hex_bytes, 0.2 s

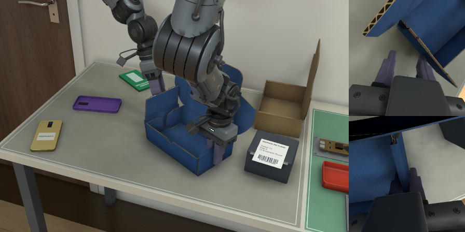R 135 710 837, 0 100 0, 68 0 -73, 13. L -25 638 1041, 26 94 -23, -17 -19 -97, 40. Base. Camera 1540, 2 57 82, 100 -3 0

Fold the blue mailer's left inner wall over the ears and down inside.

800800800800800800E7083D87882A8557A3659932800800800
